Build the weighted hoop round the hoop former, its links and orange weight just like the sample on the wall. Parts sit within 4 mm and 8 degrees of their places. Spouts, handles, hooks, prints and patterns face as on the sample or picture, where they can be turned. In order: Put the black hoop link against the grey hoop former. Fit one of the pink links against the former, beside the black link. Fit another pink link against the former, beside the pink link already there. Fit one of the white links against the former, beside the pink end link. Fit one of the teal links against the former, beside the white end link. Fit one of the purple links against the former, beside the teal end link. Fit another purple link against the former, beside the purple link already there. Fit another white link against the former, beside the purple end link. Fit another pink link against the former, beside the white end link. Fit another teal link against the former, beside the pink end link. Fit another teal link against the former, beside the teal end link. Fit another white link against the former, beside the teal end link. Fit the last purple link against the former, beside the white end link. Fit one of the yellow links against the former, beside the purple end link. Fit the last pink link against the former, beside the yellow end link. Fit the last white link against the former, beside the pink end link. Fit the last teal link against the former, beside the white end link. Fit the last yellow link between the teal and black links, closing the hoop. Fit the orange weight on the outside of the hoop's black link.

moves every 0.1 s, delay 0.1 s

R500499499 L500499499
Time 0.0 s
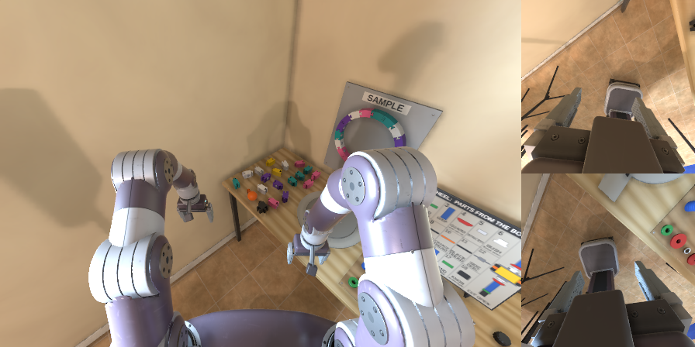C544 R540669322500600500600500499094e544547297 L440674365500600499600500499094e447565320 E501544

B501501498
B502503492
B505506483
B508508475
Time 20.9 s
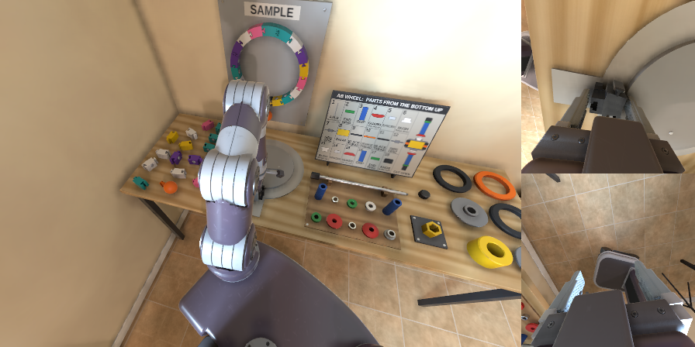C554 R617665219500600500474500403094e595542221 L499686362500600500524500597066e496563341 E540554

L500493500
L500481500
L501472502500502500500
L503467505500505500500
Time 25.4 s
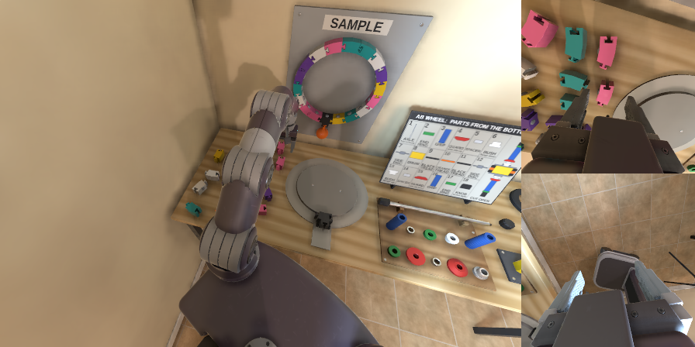C554 R617665219500600500474500403094e594542221 L528668408500600500598500480066e508575352 E540554

hold
hold
L500506499
L500514498
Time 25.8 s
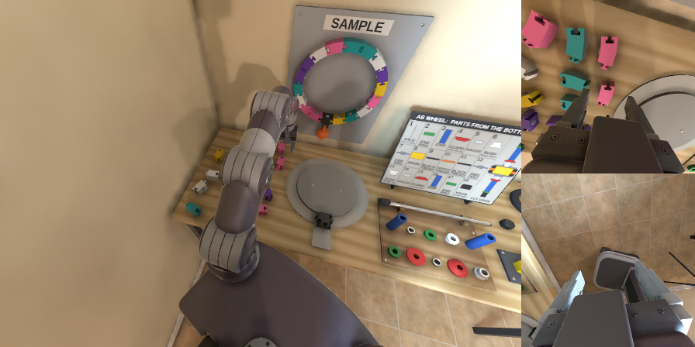C554 R617665219500600500474500403094e595542221 L528669408500600500598500480066e509576352 E540554

L500520498
L500523499
L499523500
L499521499
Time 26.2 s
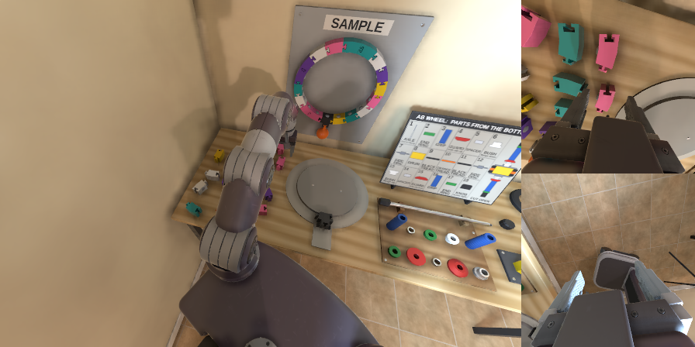C554 R617665219500600500474500403094e595542221 L528678407500600500598500480066e510582354 E540554

L499516499
L500511499
hold
hold
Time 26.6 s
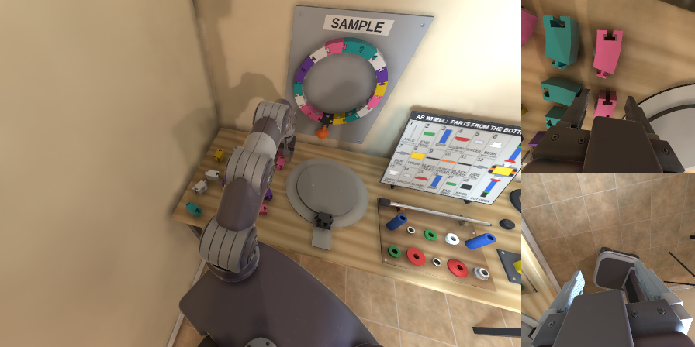C554 R617665219500600500474500403094e595542221 L528685407500600500598500480066e510585355 E540554

L499499500
hold
L499499499500500500460
L500499499500500500460
L500499499500500500460
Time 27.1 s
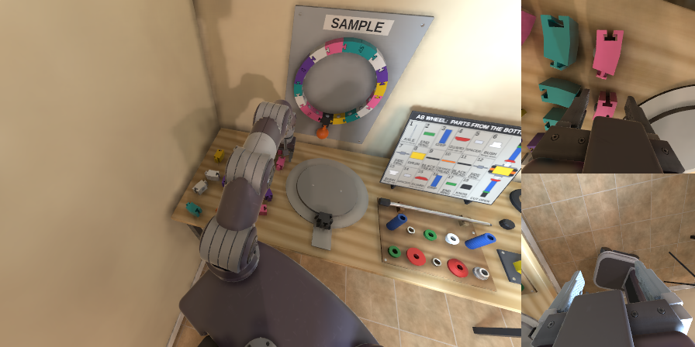C554 R617665219500600500474500403094e595542221 L528685407500600500598500480042e510585355 E540554

L500499499500500500468
hold
hold
L499498500
L499491500
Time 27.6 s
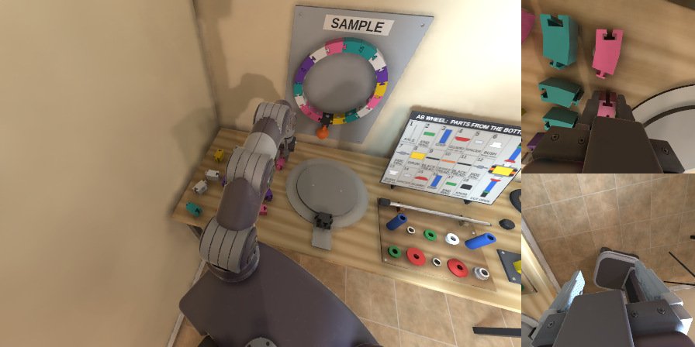C554 R617665219500600500474500403094e595542221 L528685407500600500598500480032e510585355 E540554

L500482500
L500474498
L501471496500502500500
L503474490500507500500
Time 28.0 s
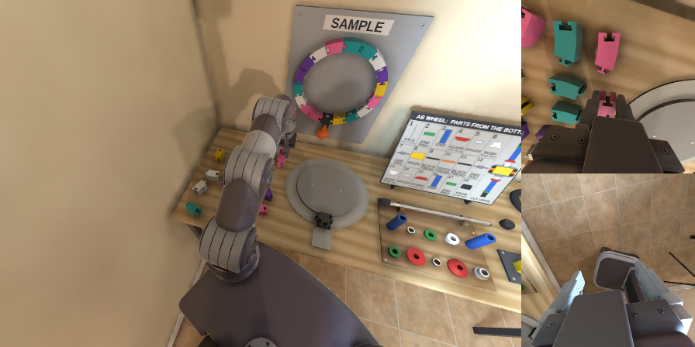C554 R617665219500600500474500403094e595542221 L529675407500600501598500479032e510578353 E540554

L507480481499513500500
L512486471499520500500
L515490462500527500500
L518495454500532500500
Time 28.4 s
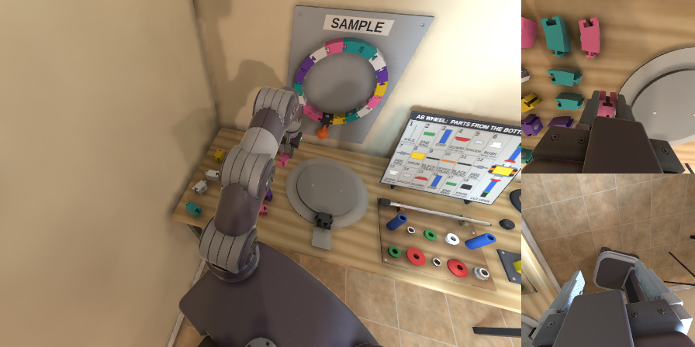C554 R617665219500600500474500403094e595542221 L532669398500600501590500457032e511571348 E540554

L520498450499535501500
L521499448499537501500
L521499448499537500500
L521499448499537500500
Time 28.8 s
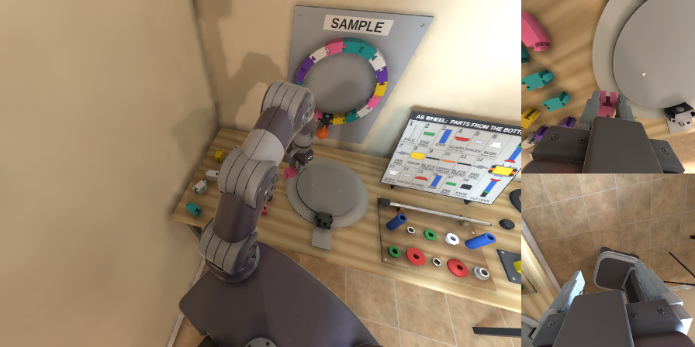C554 R617665219500600500474500403094e594542221 L542668374500600501552501414032e517560335 E540554

L520500448499537500500
L520500448500538500500
L521500449500537500500
L520500451499535500500
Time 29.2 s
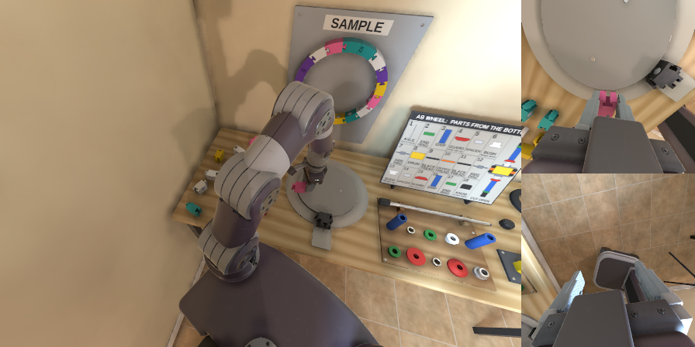C554 R617665219500600500474500403094e595542221 L551669353499600501500501400032e523555323 E540554

L518502455499532500500
L514505462499527499500
L511507471499521499500
L507508481499514500500
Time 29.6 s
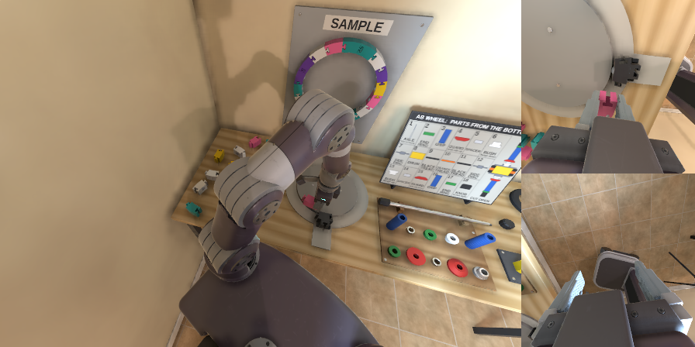C554 R617665219500600500474500403094e594542221 L557670337500600501461500408032e528555316 E540554

L504507488499508500500
L502504495
L500501498500501500500
hold
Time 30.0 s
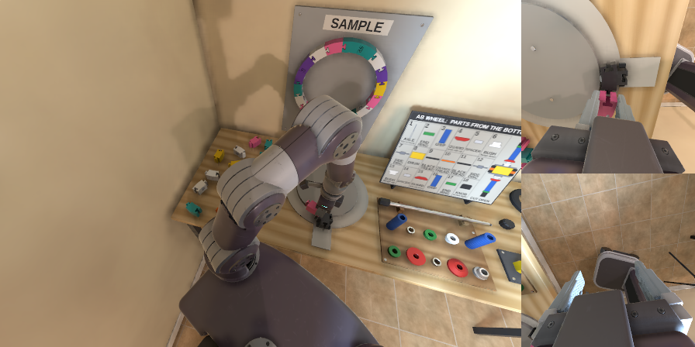C554 R617665219500600500474500403094e594542221 L559673334500600500454500411032e530556315 E540554

hold
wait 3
L498499500
hold
hold
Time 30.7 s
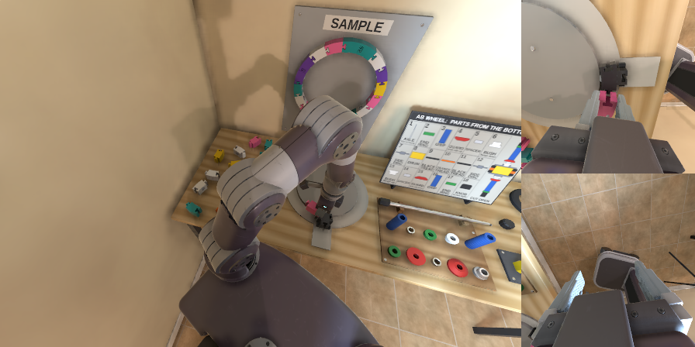C554 R617665219500600500474500403094e595542221 L558673334499600500454500411032e530556315 E540554

hold
L498500500
L497502500500500499500
L497503500
L497502500
L498502500
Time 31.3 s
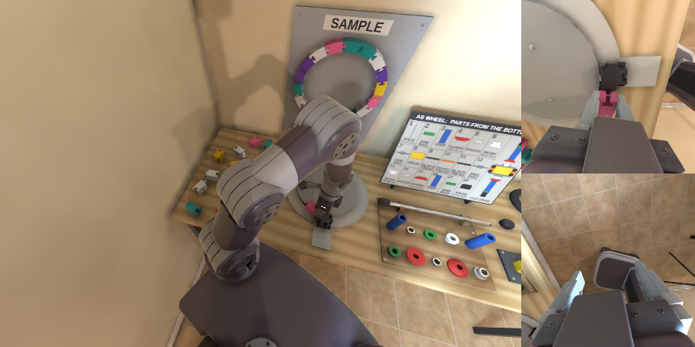C554 R617665219500600500474500403094e595542221 L558674334500600500454500411032e530556315 E540554

L498503500
L499504500
L499503500
hold
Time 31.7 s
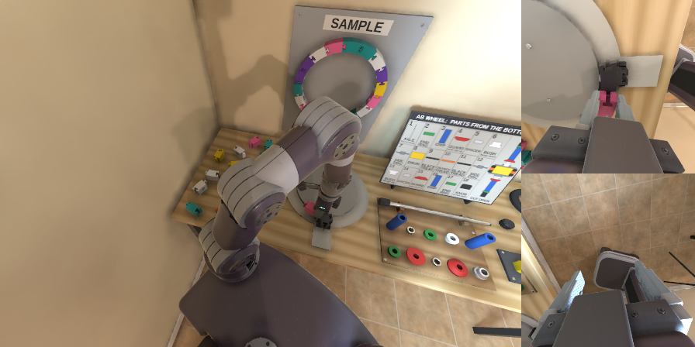C554 R617665219500600500474500403094e594542221 L558675334500600500454500411032e530557316 E540554

hold
L499502500
L499504501
L499510501
L499515501
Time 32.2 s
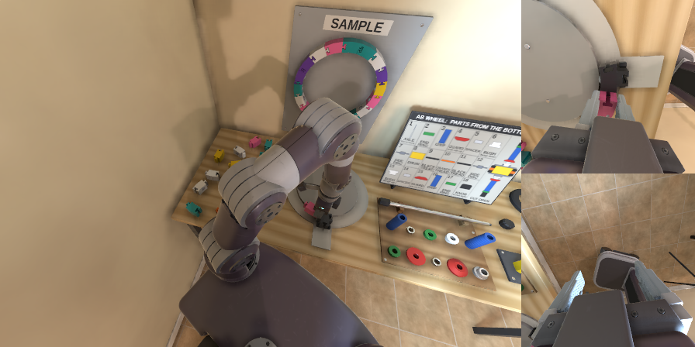C554 R617665219500600500474500403094e595542221 L558676334500600500454500411032e531559317 E540554

L498513501
hold
hold
hold
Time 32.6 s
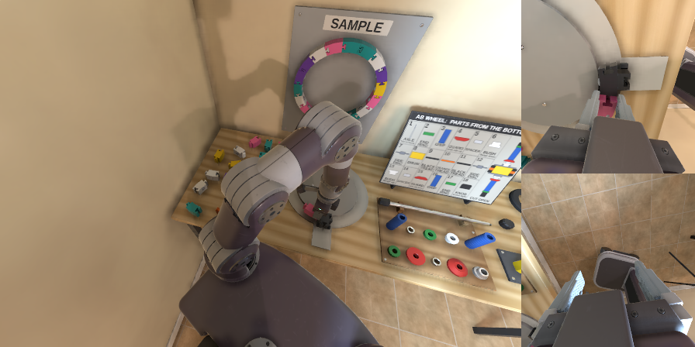C554 R617665220500600500474500403094e595542222 L558679334501600500454500411032e532560317 E540554

L499500501500500500500
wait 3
L499499500
hold
hold
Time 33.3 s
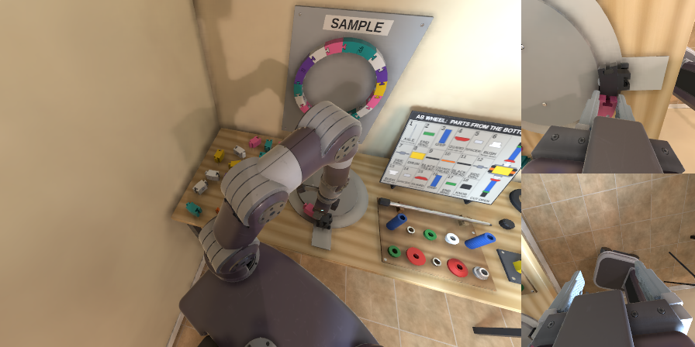C554 R617665219500600500474500403094e594542221 L558679334500600500454500411032e532560317 E540554

hold
hold
L499499500500500500515
hold
hold
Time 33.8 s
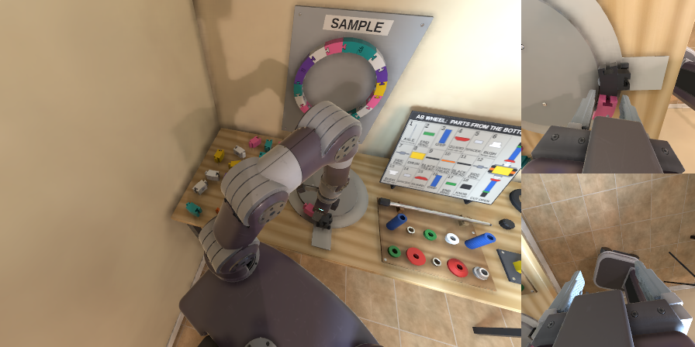C554 R617665219500600500474500403094e594542221 L558679334500600500454500411047e532560317 E540554

hold
L499493499
L499481499
L502480506
L508491517
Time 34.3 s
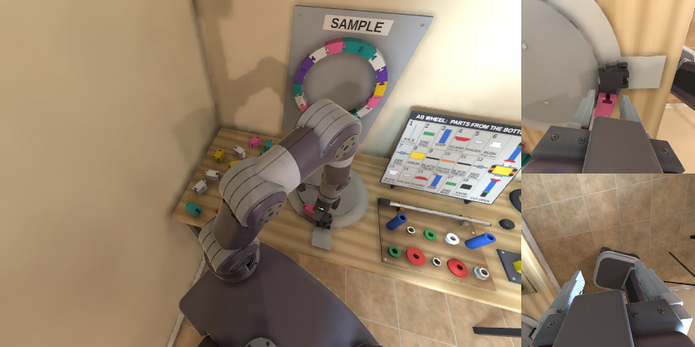C554 R617665219500600500474500403094e594542221 L558674334501600500454500411047e529556316 E540554

L509504520
L505511512
L501513503
L499513499501500500500
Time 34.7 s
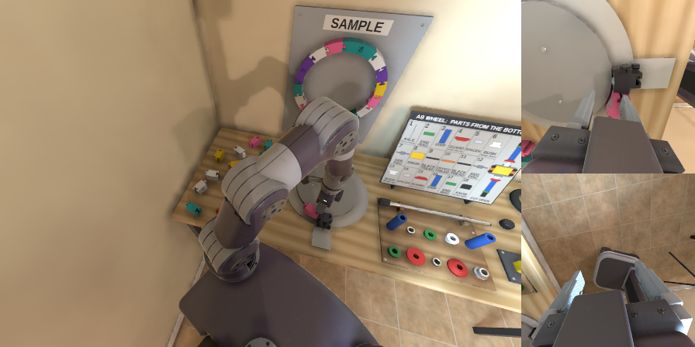C554 R617665219500600500474500403094e594542221 L561676340500600499454499411047e532560319 E540554

L498513499
L498514499
L498512499
L498509499
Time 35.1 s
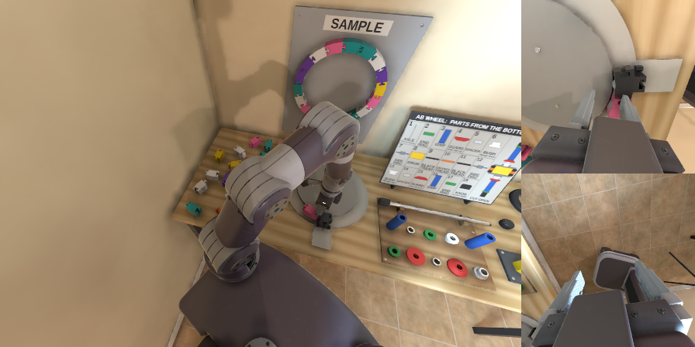C554 R617665219500600500474500403094e595542221 L561680341500600500454500411046e533563321 E540554

L498508499
hold
L498505499
L498498499
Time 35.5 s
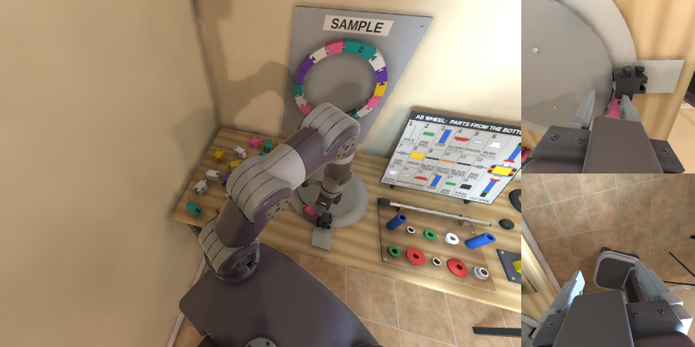C554 R617665220500600500474500403094e595542222 L561680341499600499454499411046e534563321 E540554

L497492499501498499500
L496488500501493499500
L492487500500486499500
L488487500500479500500
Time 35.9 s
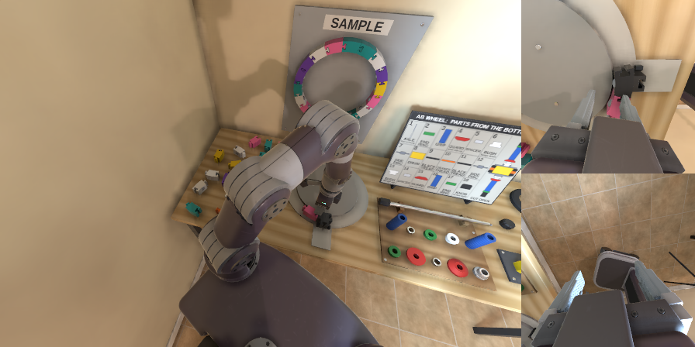C554 R617665219500600500474500403094e594542221 L560678340500600500458500409047e532561319 E540554

L484489500500472500500
L482491500500465500500
L481494500500462500500
L480497501499461500500
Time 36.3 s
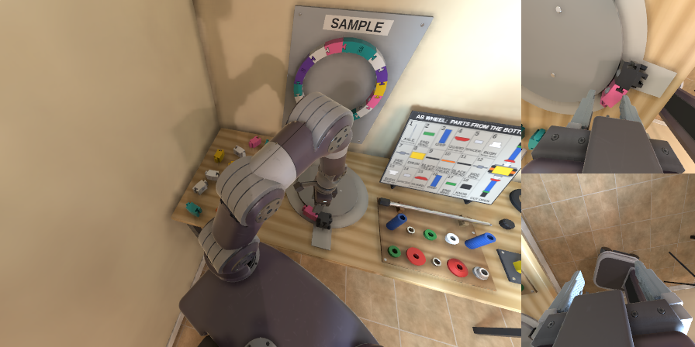C554 R617665219500600500474500403094e595542221 L553673340500600500504500400047e526555318 E540554

L479498500499461500500
L479499500500461500500
L480500500500461500500
L480500500500461500500
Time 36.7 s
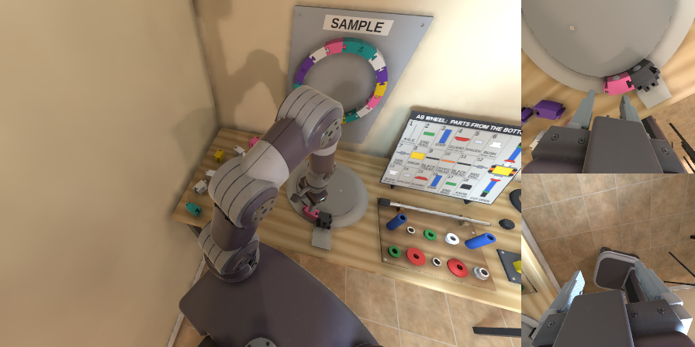C554 R617665219500600500474500403094e595542221 L545673340500600500558500418047e521553319 E540554

L480499500500461500500
L479499501500461500500
L479500500499461500500
L480500500499461500500
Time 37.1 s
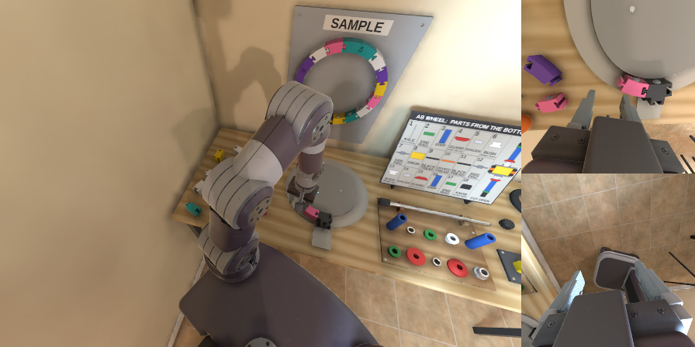C554 R617665219500600500474500403094e595542221 L538673341500600500590500457047e518552320 E540554

L480499500500461500500
L480499501500461500500
L480499500500461500500
L480500500500461500500
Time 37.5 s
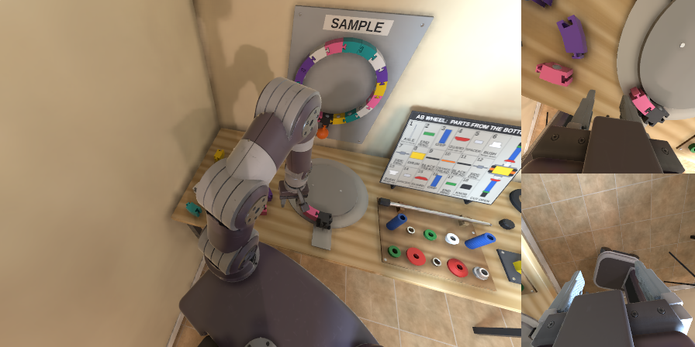C554 R617665219500600500474500403094e595542221 L530672341501600500599499514047e513551321 E540554

L480500501500461500500
L479500500499461500500
L480499500500461500500
L480499500500461500500
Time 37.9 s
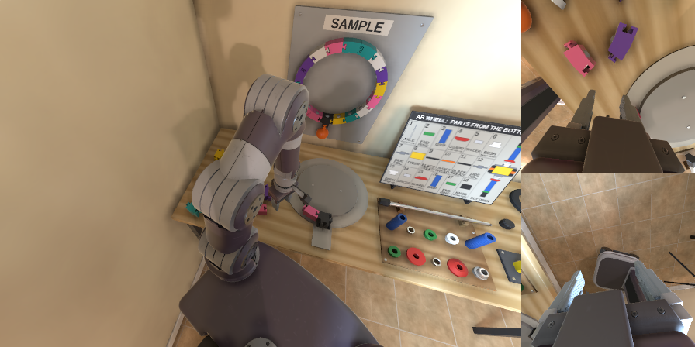C554 R617665219500600500474500403094e595542221 L521673341501600500575500566047e509550322 E540554

L481500500500463500500
L482502500500465500500
L484503500500469501500
L486505500500475501500
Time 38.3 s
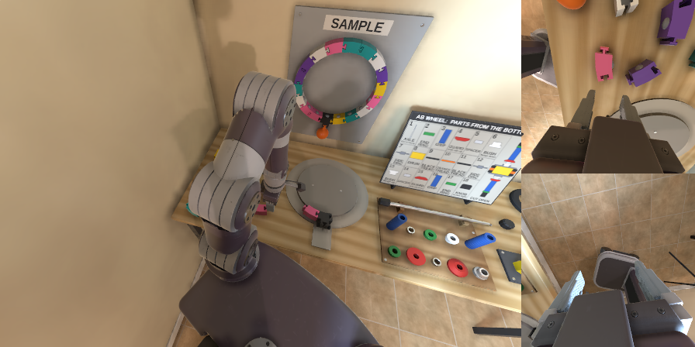C554 R617665219500600500474500403094e595542221 L513673341501600500523500597047e504550324 E540554

L490507500500483500500
L494507500500489500500
L497505500500494500500
L498502500
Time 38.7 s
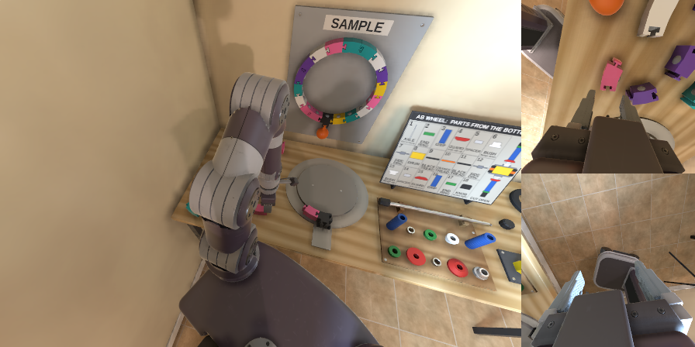C554 R617665219500600500474500403094e595542221 L509676341500600500499500600047e503552326 E540554

hold
hold
hold
L499503500
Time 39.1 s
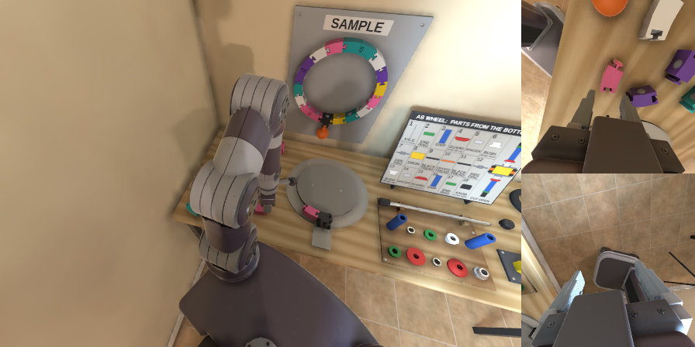C554 R617665219500600500474500403094e595542221 L509676341500600500499500600047e503552326 E540554

L497508499
L497513498
L498516499
Re501500500 L498515499e502514506
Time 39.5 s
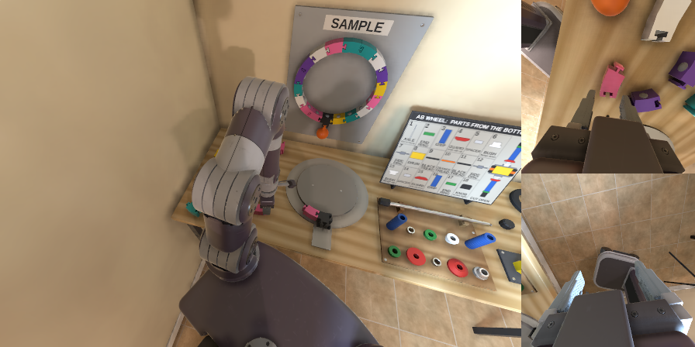C554 R617665219500600500474500403094e595542221 L508681341500600500499500600047e503554329 E540554

L499511500e501511502
L499505499e501506501
Le501502500
hold
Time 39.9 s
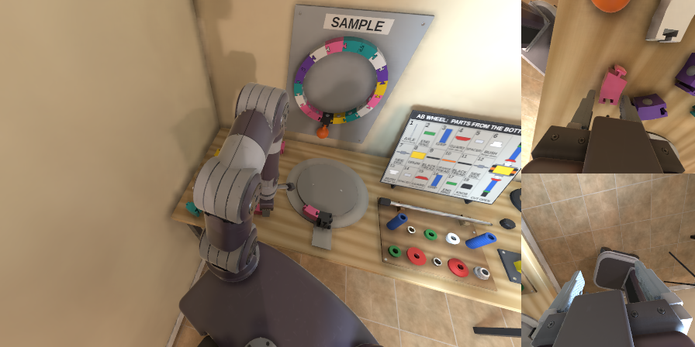C554 R617664219500600500474500403094e595541221 L508684341500600500499500600047e504558331 E540554

hold
L500499500500501500460
L500500500500501500460
L499500500500500500468
hold
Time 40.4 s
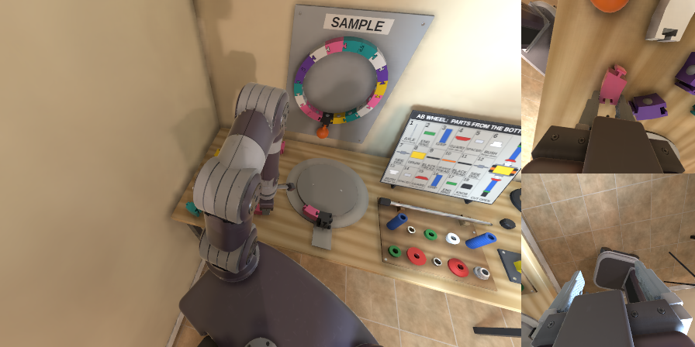C554 R617664219500600500474500403094e594541221 L508684341500600500500500600032e504558331 E540554

hold
hold
L500495500
L500487500
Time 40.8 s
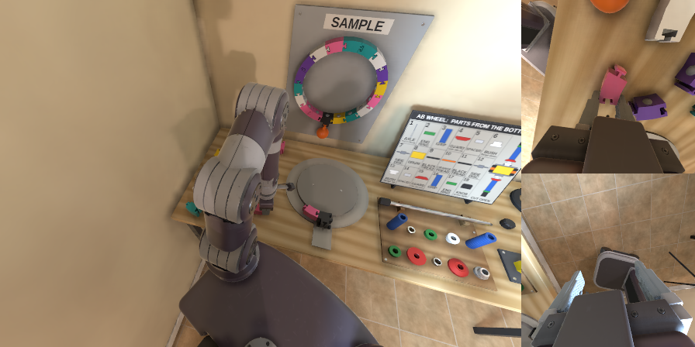C554 R617664219500600500474500403094e594541221 L508683341500600500499500600032e504558330 E540554

L500479500
L501473500500501500500
L508472500500505500500
L518476500499511500500
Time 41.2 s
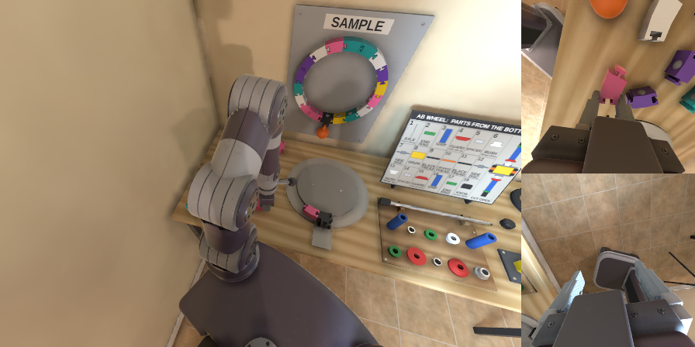C554 R617664219500600500474500403094e595541221 L509673341500600501502499600032e502549323 E540554

L530483501499518500500
L543490502500526500500
L552495502500531500500
L556499501499534499500
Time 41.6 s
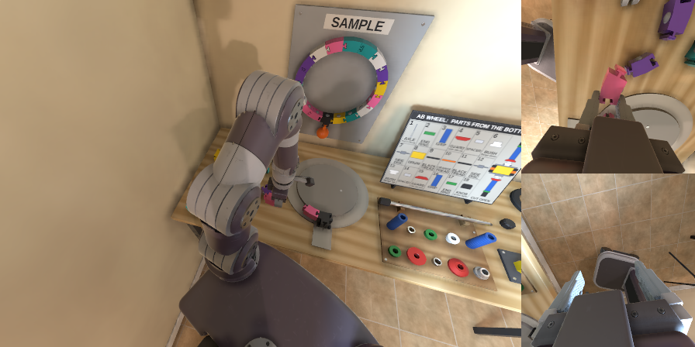C554 R617664219500600500474500403094e594541221 L526668341499600500536500593032e510548318 E540554

L553503501499532499500
L543507501500526499500
L531508501500519498500
L519508501500512498500
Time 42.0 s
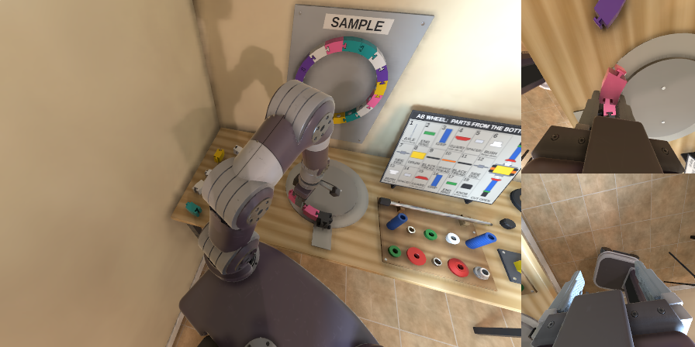C554 R617664219500600500474500403094e594541221 L544670342499600500569501573032e520552319 E540554

L510506500500506499500
hold
L500500500500501500500
hold
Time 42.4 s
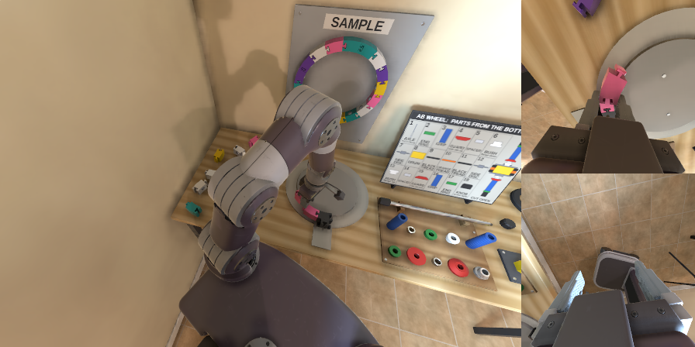C554 R617664219500600500474500403094e594541221 L547672342500600500573500569032e522554319 E540554

hold
L499502499
L499504499
L499504499
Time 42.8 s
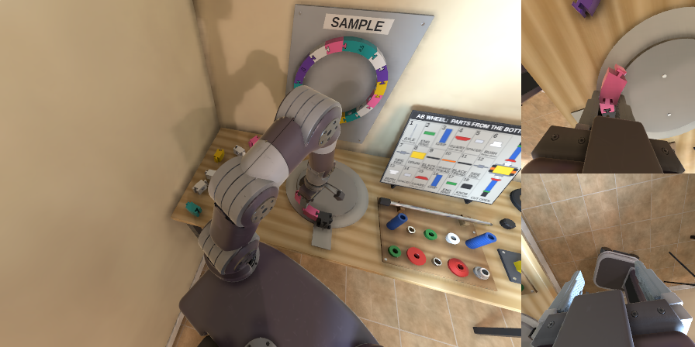C554 R617664219500600500474500403094e594541221 L547673342500600500573500568032e523555320 E540554

L499503500
L499503500
L499503500
L499502500
